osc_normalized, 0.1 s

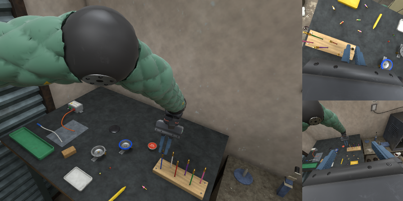R 636 -121 560, 53 78 -34, 83 -55 5, 110. L 789 342 144, -24 -43 -87, -87 49 -1, 15. Camera 648 -154 727, 12 83 -54, 99 -11 6

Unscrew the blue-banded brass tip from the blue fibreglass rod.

[0.000, 0.000, 0.000, 0.000, 0.000, 0.000, -1.00, 0.004, -0.002, -0.002, 0.000, -0.002, -0.356, 0.73]
